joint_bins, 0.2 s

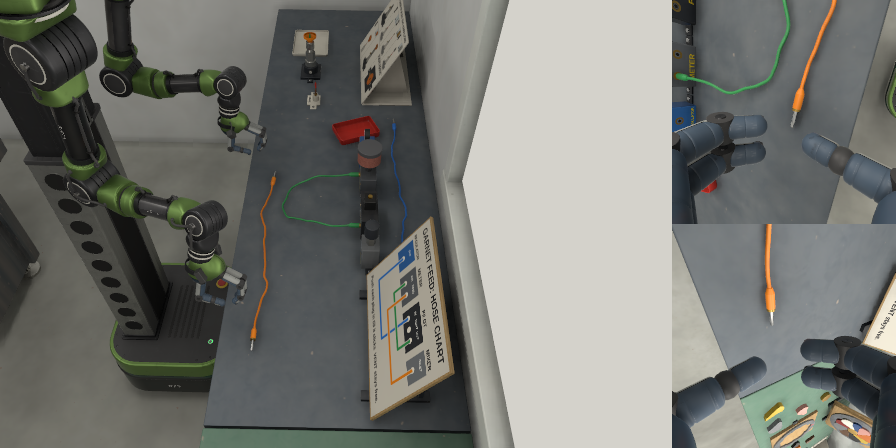R joints 26 -15 117 -22 -105 -25, 374 -418 129, 45 -31 -84, 89 9 45, 24, tips 0 -21 129, 12 20 130, -12 20 130. L joints -11 -22 123 11 -108 12, 367 137 130, 51 -14 -85, -86 -6 -51, 25, tips 0 22 129, 12 -20 130, -12 -21 131. Torso joints 796. Base. Camera 634 -1121 1236, -1 66 -75, 100 2 1

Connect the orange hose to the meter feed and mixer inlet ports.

134 134 113 136 135 128 57 128 127 128 128 129 128 128 129 128 113 136 112 114 132 143 58 128 129 128 128 127 128 128 127 128 128 128 128 128
